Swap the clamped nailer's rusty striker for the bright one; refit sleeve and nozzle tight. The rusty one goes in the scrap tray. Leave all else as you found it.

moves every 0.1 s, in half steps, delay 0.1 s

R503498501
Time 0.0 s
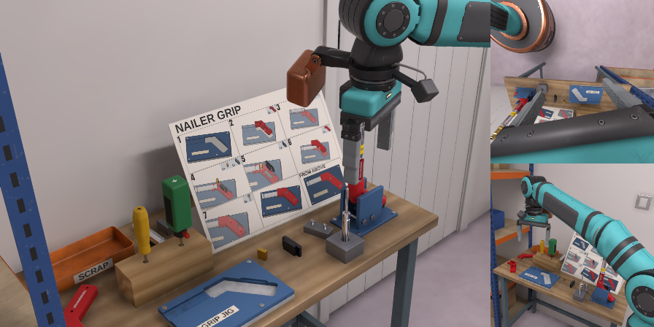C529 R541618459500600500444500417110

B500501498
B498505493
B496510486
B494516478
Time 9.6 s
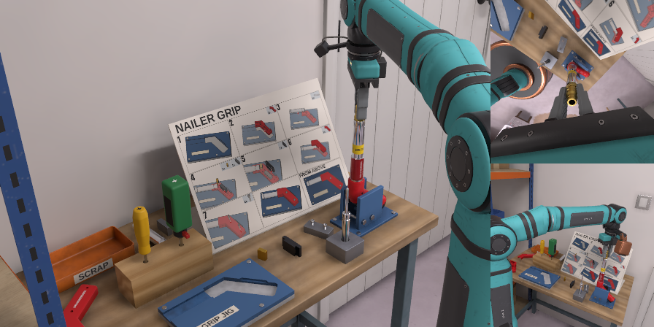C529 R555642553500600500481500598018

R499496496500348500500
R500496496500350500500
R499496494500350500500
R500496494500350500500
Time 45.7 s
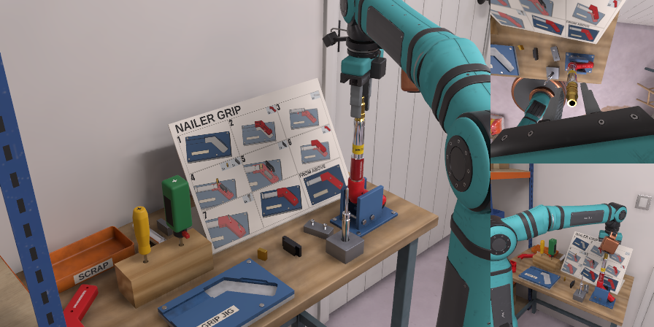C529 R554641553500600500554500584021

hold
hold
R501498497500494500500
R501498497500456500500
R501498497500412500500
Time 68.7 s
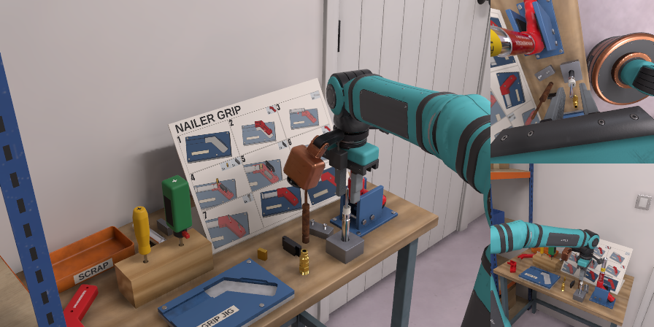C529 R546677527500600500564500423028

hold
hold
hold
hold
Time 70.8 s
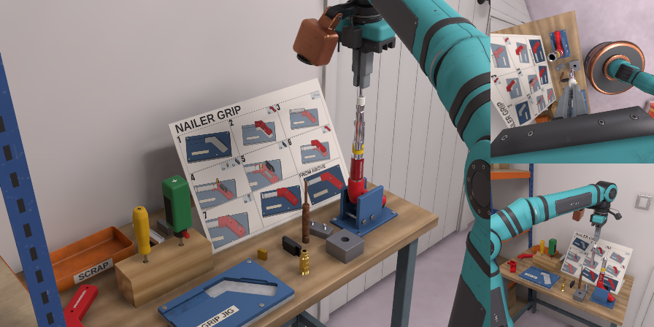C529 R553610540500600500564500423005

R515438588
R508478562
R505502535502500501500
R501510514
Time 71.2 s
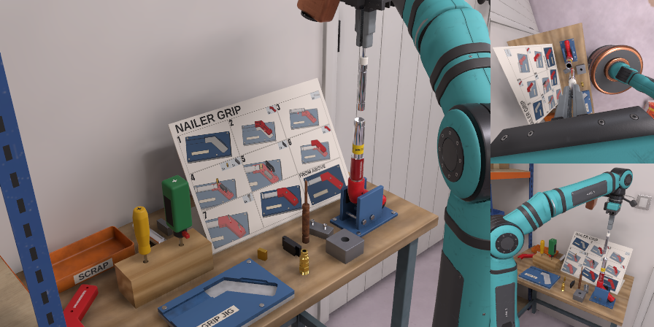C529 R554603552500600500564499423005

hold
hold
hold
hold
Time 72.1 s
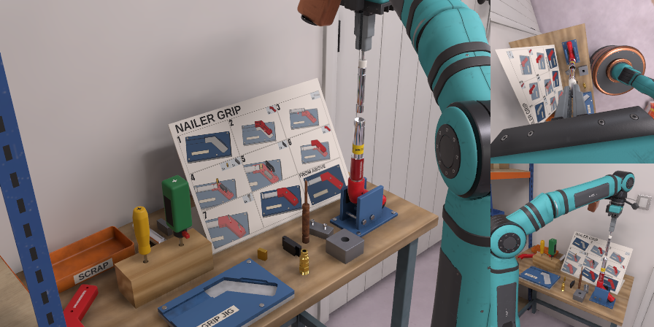C529 R554607553500600500564500423005

R501522496
R501522496
R501520496
R501514498
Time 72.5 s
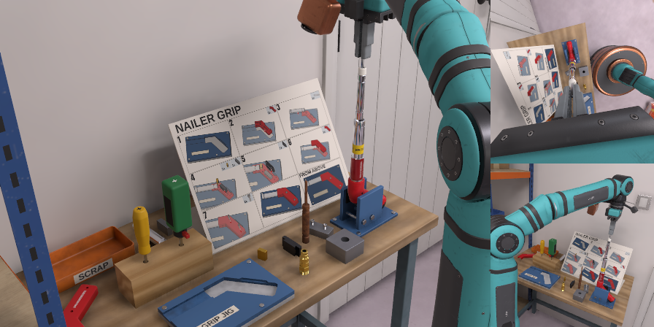C529 R554611553500600500564500423005

hold
hold
hold
hold
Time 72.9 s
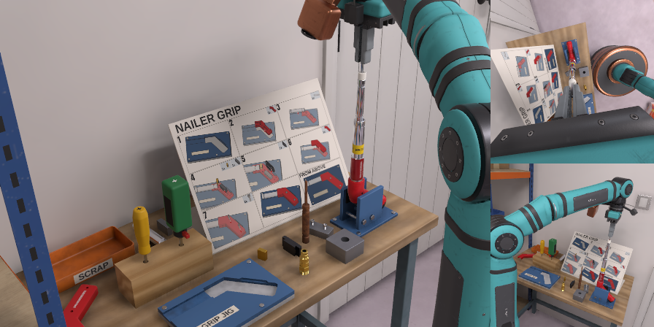C529 R554612553500600500564500423005

R501516496
R501536496
R501558496
R500568497
R500574497
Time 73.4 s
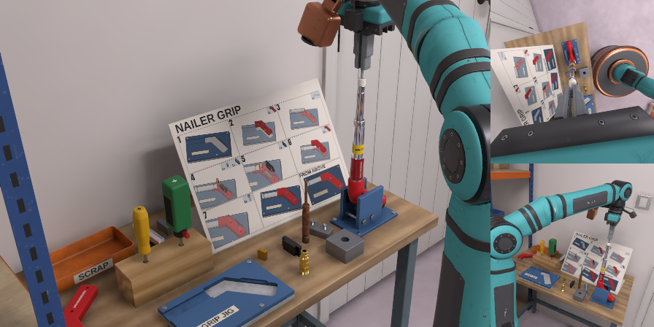C529 R554620553500600500564500423005

R500576497
R501576496
R501576496
R501570496
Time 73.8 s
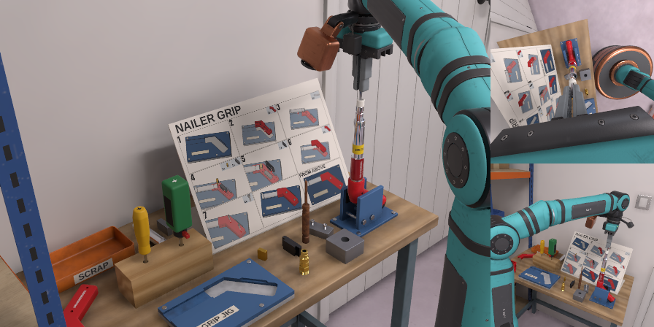C529 R554631553500600500564500423005

R501564498
R501548498
R500534497
hold
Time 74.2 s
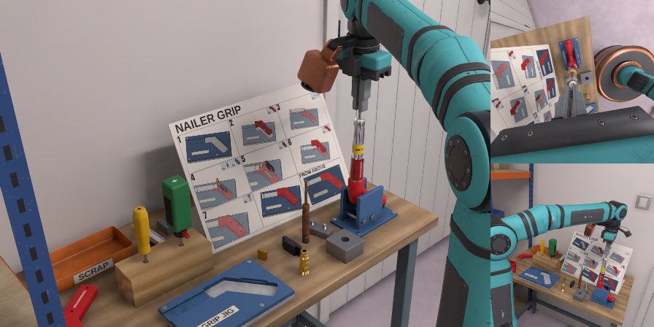C529 R554641553500600500564500423005

R501506496
hold
hold
hold
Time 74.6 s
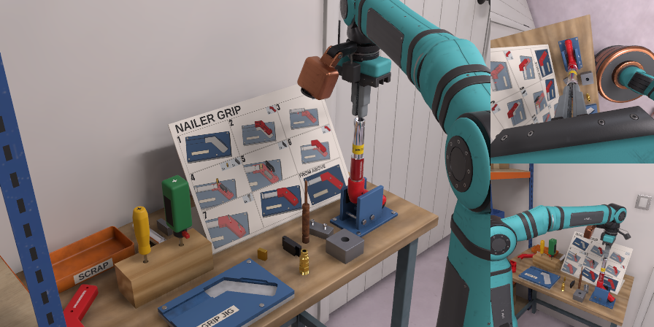C529 R554642553500600500564501423005

R500500497500500500529
hold
hold
hold
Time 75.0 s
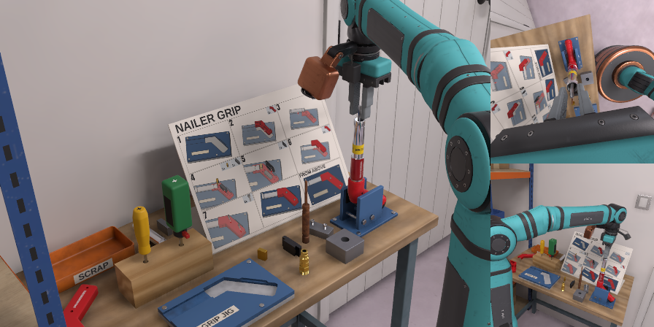C529 R554642553500600500564500423034

R501494498
R501482498
R501466498
R501448496
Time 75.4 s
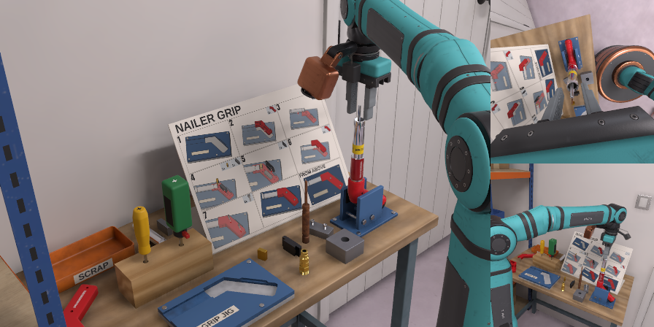C529 R554641553500600500564500423034

R500440494
R485454487501500498500
R467478475504500495500
R440520460511500483500
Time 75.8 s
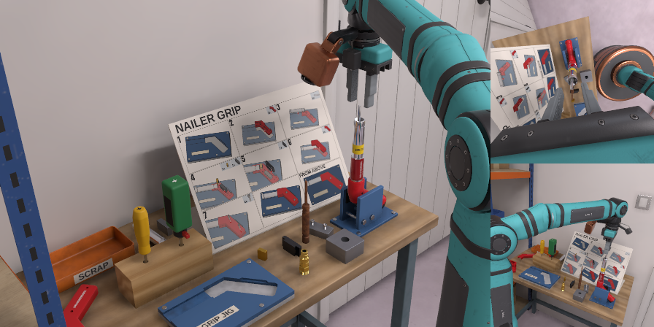C529 R553634552500600501564500423034

R420552446523500472500
R413574445535500459500
R416580448542500452500
R421582453546500447500
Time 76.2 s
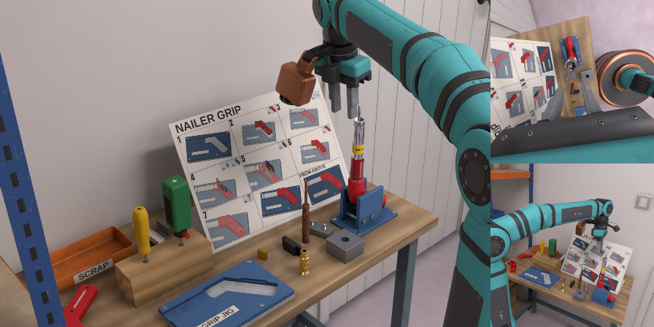C529 R542642545515598512564499423034

R425582456548498444500
R427580457551498443500
R422586455550498445500
R413592451547498447500
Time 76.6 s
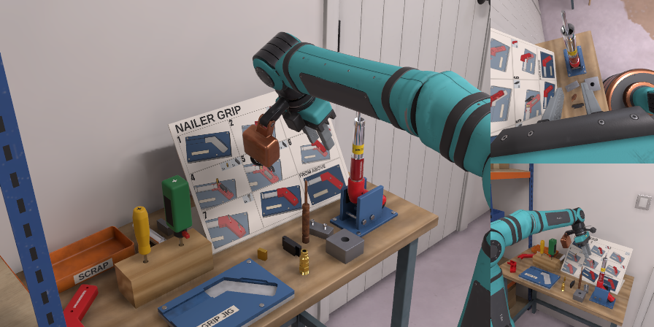C529 R531655539544583535564499423034

R417586452537498458500
R427572459526498471500
R450548468
R471528479
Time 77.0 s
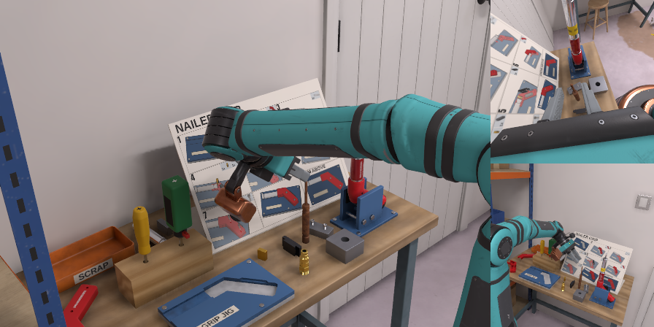C529 R518668532560562550564500423034

R486512488502500499500
hold
hold
hold
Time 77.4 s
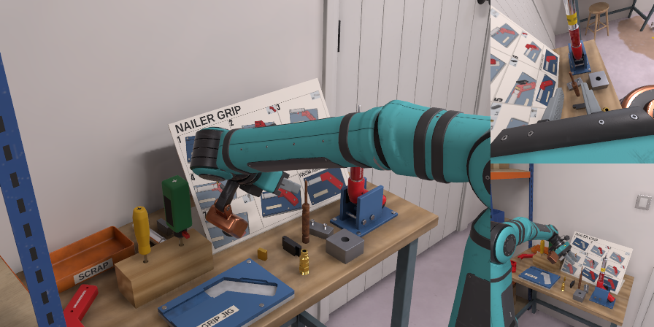C529 R516670531561561551564500423034

hold
R513510508
R527524520
R543538530
R549546536
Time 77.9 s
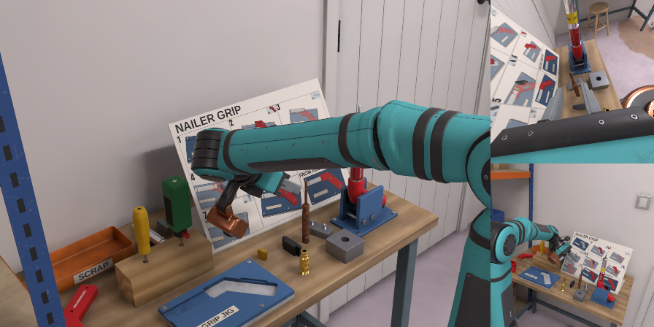C529 R519673533561562550564500423034

R549548536
R544542532
R530528523
R517514512
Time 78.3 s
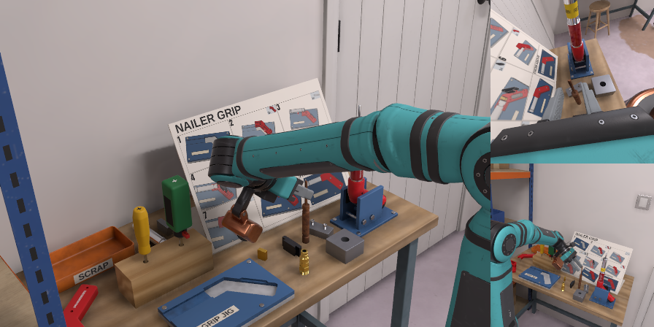C529 R525680539561562550564500423034

hold
hold
hold
hold
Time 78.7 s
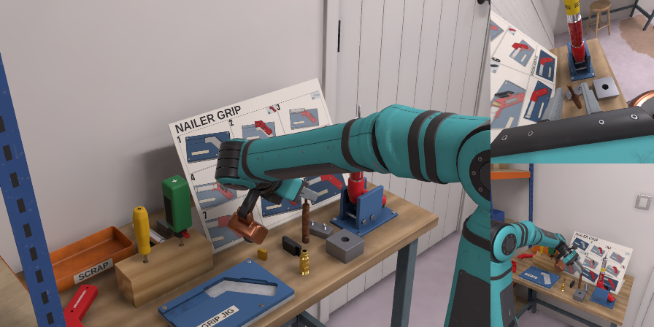C529 R526681539561562550564500423034

R500498497500500500466
hold
hold
hold
hold
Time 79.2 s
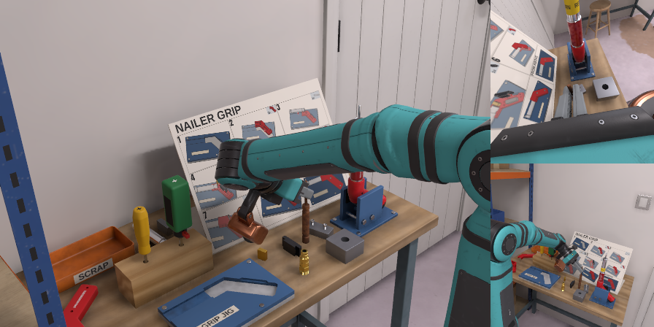C529 R526681539561562550564500423005

hold
R502488499
R502474499
R500452497
R502430496
R496404498
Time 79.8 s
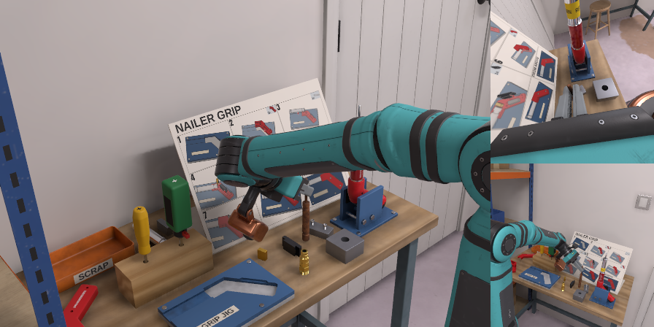C529 R526677539560562550564500423005

R487374500500500503500
R470350503495500506500
R448338504491500512500
R422338506489500516500
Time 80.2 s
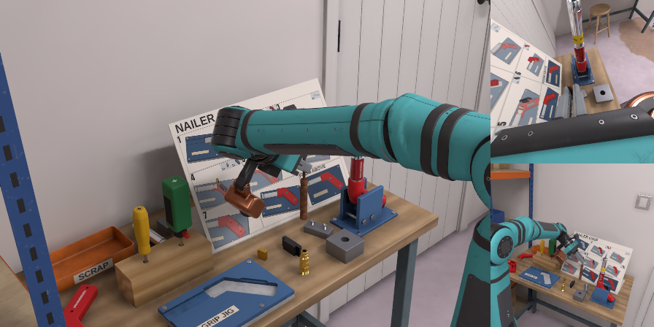C529 R524659540559564549564500423005

R398346507486500518500
R376360507483500521500
R358374504480500523500
R345392500478500527500
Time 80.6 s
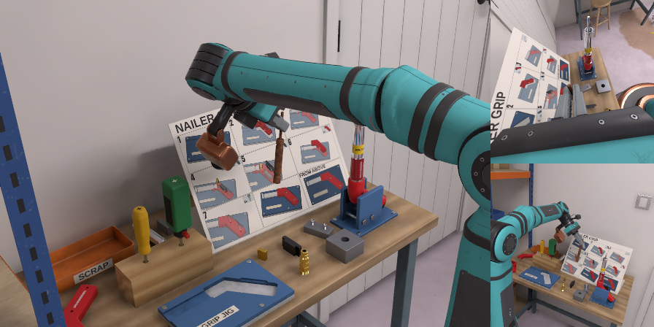C529 R506634541551575542564500423005

R331410498475500530500
R320430493474500532500
R311452487473500533500
R306476481474500534500
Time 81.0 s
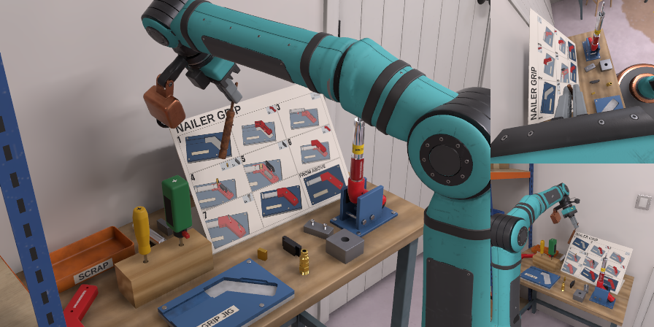C529 R483622541540586533564500423005

R305498474473500535500
R307524468470500536500
R311548464471502536500
R319574462471502534500
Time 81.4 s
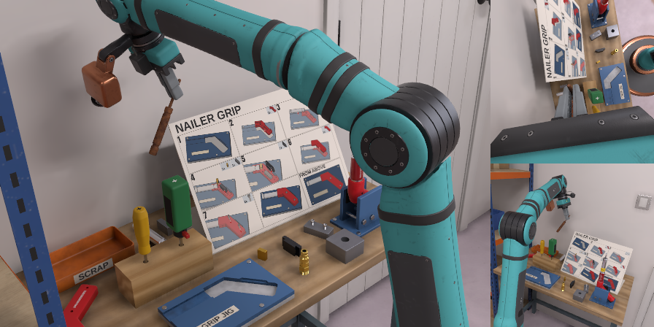C529 R450623537521596518564500423005

R333598459472500534500
R349620459473500532500
R368638458475500531500
R387654461476502530500
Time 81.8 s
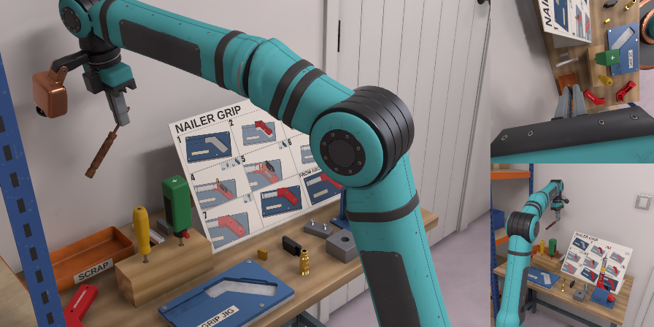C529 R428637532507600505564500423005

R407666465479502527500
R426672470481500526500
R446676474484500520500
R464664482488500516500
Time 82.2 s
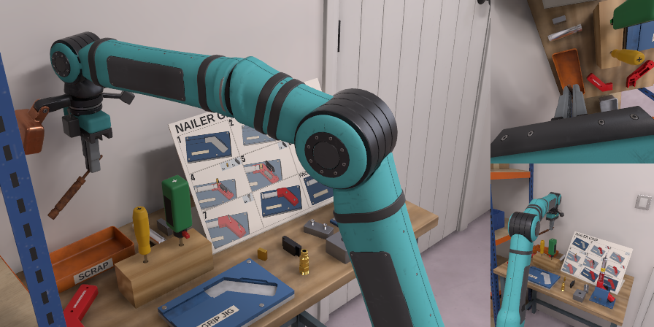C529 R413665527492599493564500423005

R480636487491500511500
R490596490
R498554493496500505500
hold
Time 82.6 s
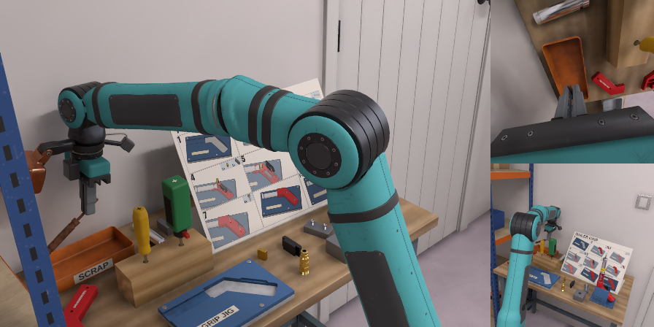C529 R410683526487599490564500423005

hold
hold
hold
hold
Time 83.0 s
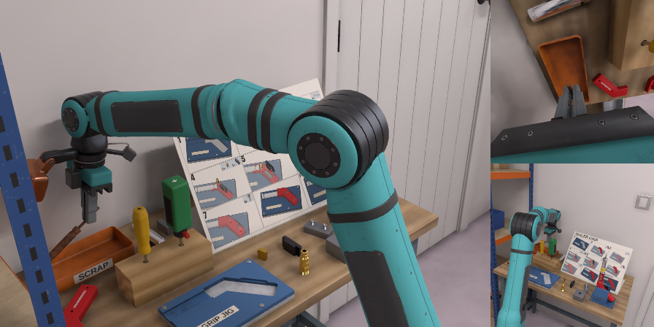C529 R410684526487599489564500423005

R503518500
R503538500
R503556500
R503560500
R503552500
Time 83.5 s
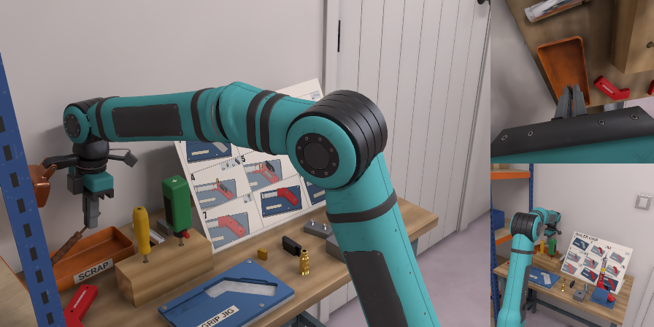C529 R410691526487599489564500423005

R503538500
R506530502
R509526504
R511526506
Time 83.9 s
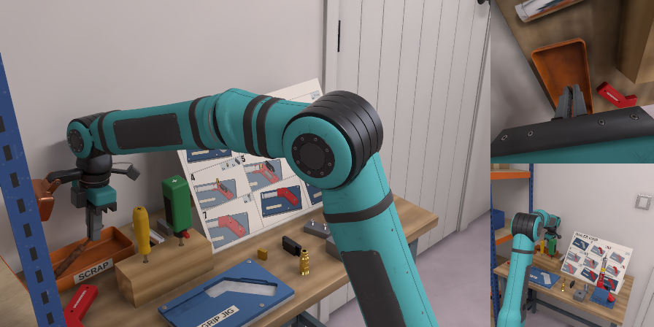C529 R411697526486598488564500423005

R514532508
R514536508
R512538507
R511538505
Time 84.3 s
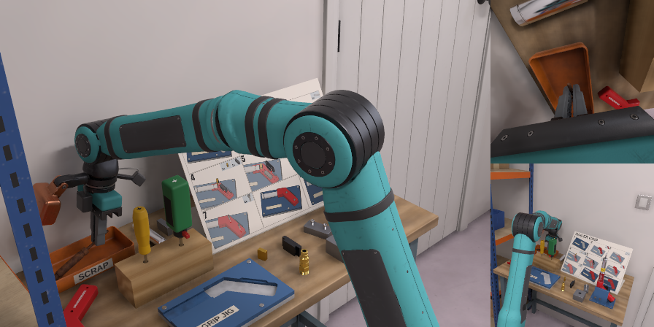C529 R412701527485598487564500423005

R509538504
R508538503
R506536502
R504526501
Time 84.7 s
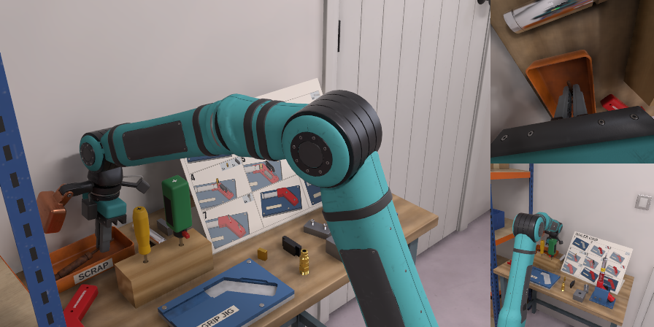C529 R413707529485598488564500423005

hold
hold
hold
hold
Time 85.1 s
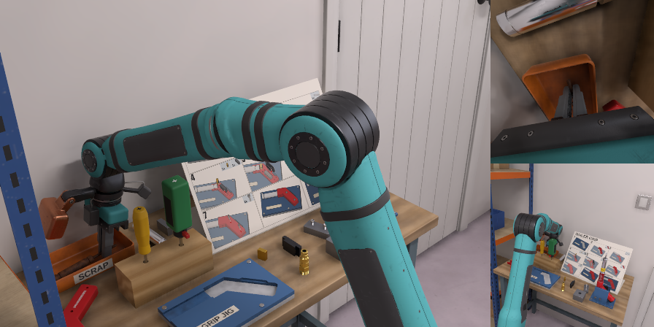C529 R414709529486598488564500423005

R501500498502500497519
hold
hold
hold
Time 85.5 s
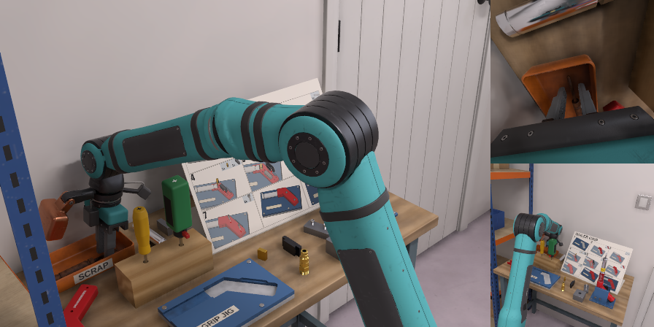C529 R414710529487598489564500423024

R500494497
R500478497
R500458497
R501434498
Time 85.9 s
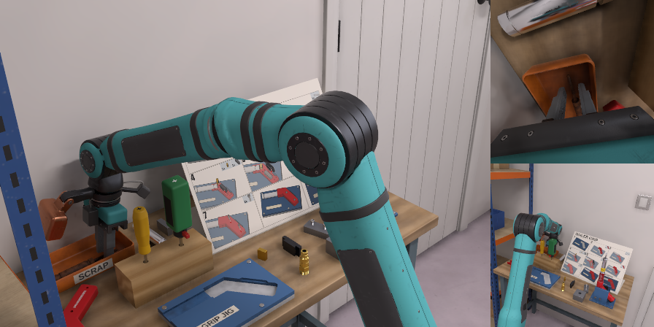C529 R414708529487599489564500423024

R501412496
R502384487
R506360472500502500500
R513342450501504498500
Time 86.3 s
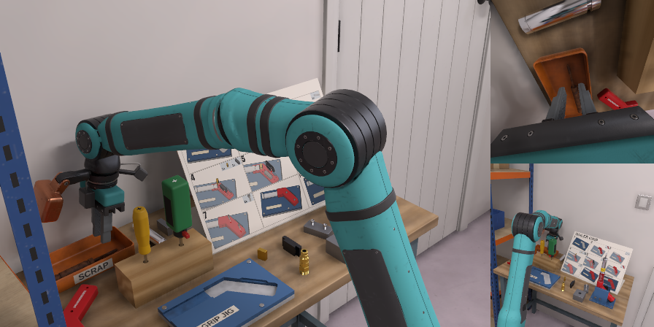C529 R414692528487599489564500423024

R520336425501506498500
R534342403502506497500
R545352387502506497500
R562368375503508495500
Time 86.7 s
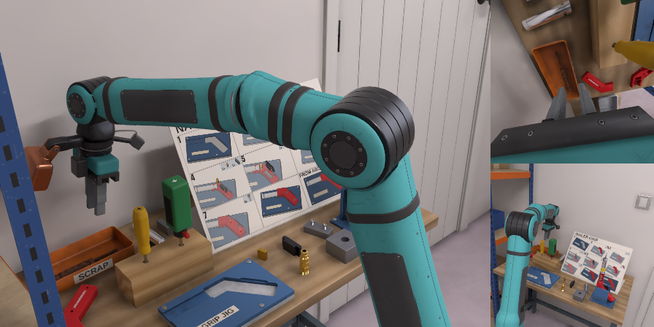C529 R419666513488599491561500421024

R581386371503510495500
R606410374505510493500
R632438386504510493500
R655474413504510493500
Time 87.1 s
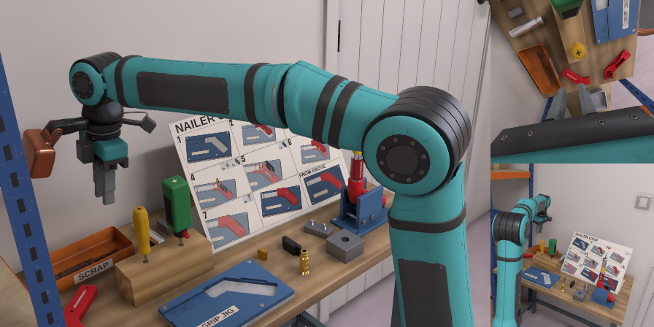C529 R435653495490599494557501418024

R670508443504512493500
R676538476503512492500
R677560503502512492500
R673574526502512492500
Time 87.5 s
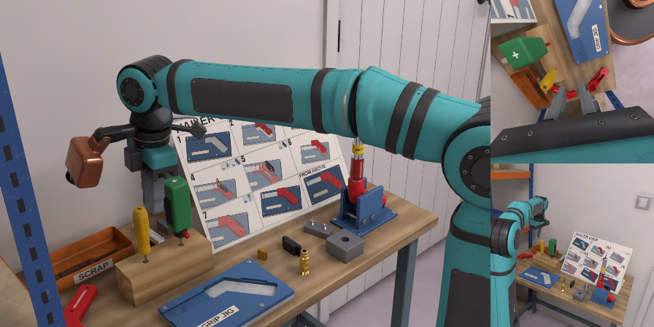C529 R461658491493600496551500414024

R670582542504512493500
R665586553504510493500
R662590562504510493500
R659588567504508493500
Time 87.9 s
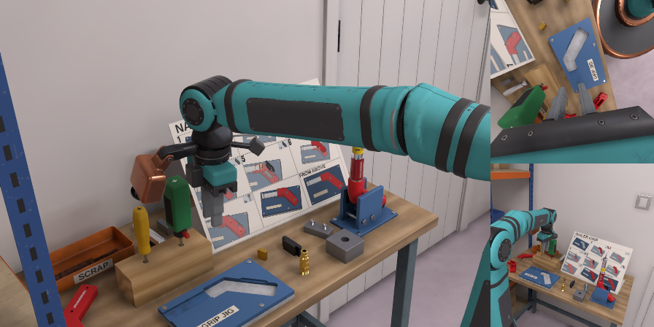C529 R483670498496600498547500412024

R658586569504508493500
R659580566504508493500
R658572560
R637552543504504495500
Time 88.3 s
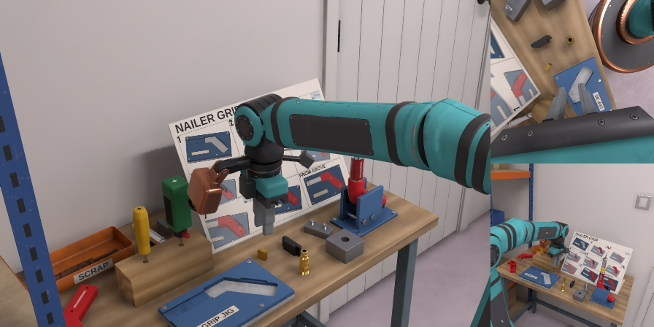C529 R507683508498600499543499410024

R609530527
R569514512
R540504505
hold
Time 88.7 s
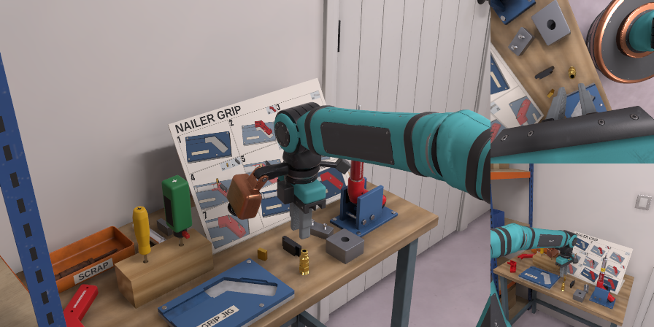C529 R521687511499600500542500409024

hold
R503498499
hold
hold
R501524498500500500512
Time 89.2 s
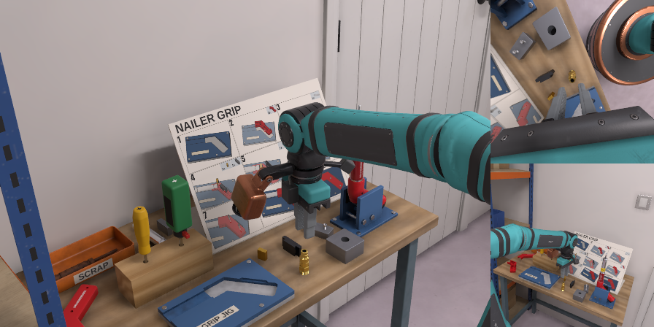C529 R522687511500600500542500409024

R500550500
R500580500
R500594500
R499594497
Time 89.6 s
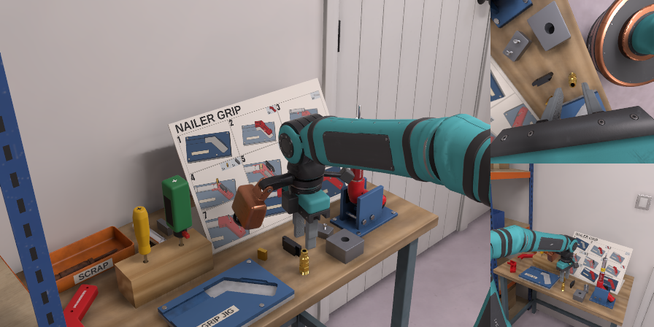C529 R522698512500600500542500409036

R500584496
R500558496
R502532496
R501512498
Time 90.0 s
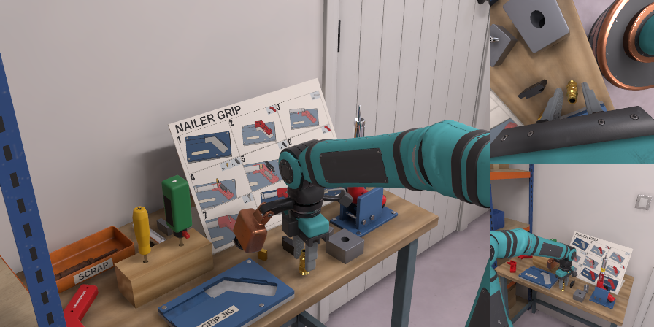C529 R522707512500600500542500409036

hold
hold
hold
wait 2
R501498498500502500464
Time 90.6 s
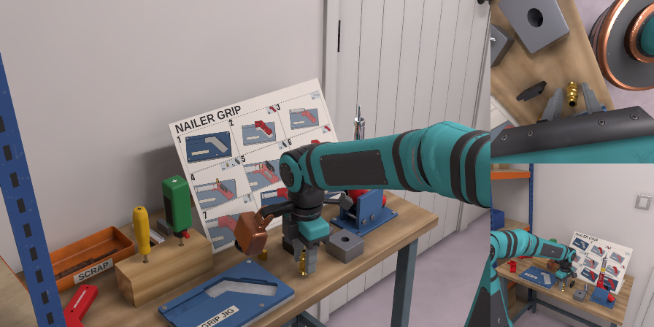C529 R522708512500600500542500409036

hold
hold
hold
R499490497
R499474497
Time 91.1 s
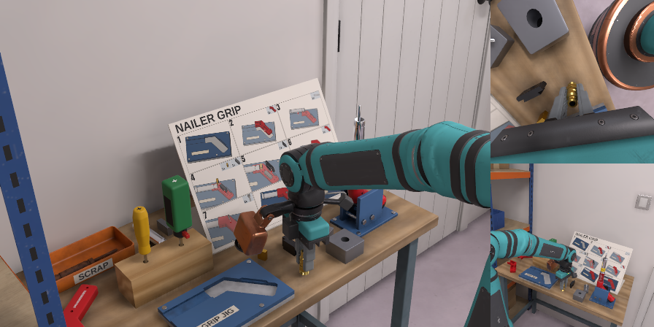C529 R522708512500600500542500409018

R499452497
R501430498
R501402503
R506372507
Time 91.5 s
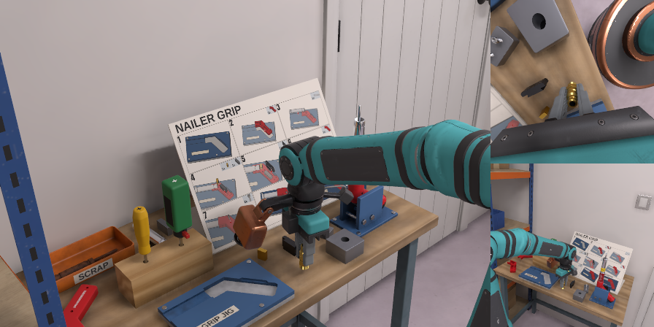C529 R522699512500600500542500409018

R514344517500492500500
R523328531501478498500
R536320545501458498500
R548322560499434497500
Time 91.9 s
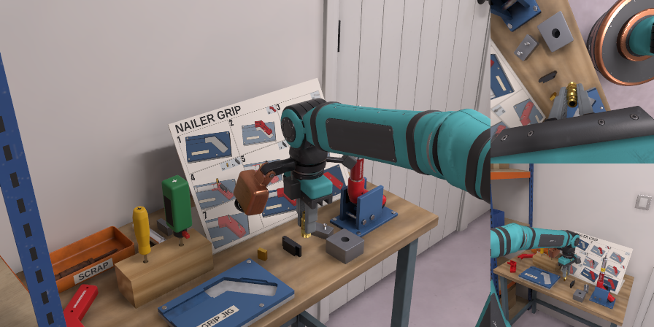C529 R524679515499600500547501412018

R559328575499414497500
R567338585499398497500
R576346596501390498500
R583354602502392499500
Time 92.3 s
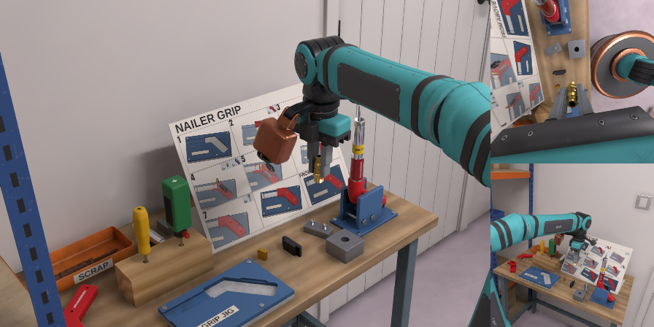C529 R534650528499600500585501447018

R591366610501404497500
R595378615501424497500
R589404605501448498500
R575436586
